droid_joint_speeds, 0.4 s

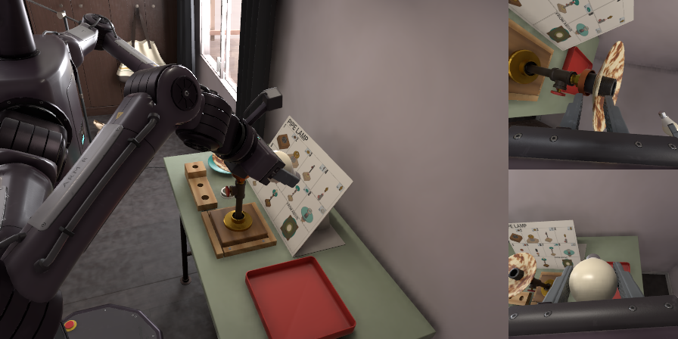R joints 153 91 -117 131 -73 0 -54, 484 -301 476, 74 20 -65, 18 -98 -10, 56. L joints 93 72 -117 121 -6 8 -17, 493 92 284, 43 -80 -43, 20 -37 90, 30. Torso joints 778. Base. Camera 225 -786 846, 32 76 -57, 94 -34 7

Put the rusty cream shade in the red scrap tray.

[0.00, 0.00, 0.00, 0.00, 0.00, 0.00, 0.00, 0.54, 0.00, 0.00, 0.00, 0.01, 0.00, 0.00, 0.00, 1.00, 0.000, 0.000, 0.000, 0.000]
